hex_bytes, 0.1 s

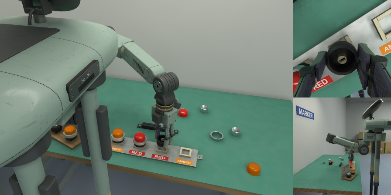R 69 651 753, 0 100 1, 68 0 -73, 47. Base. Camera 716, 0 52 85, 100 -1 0

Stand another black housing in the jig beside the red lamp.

80780B7FF800800800AC1800800800
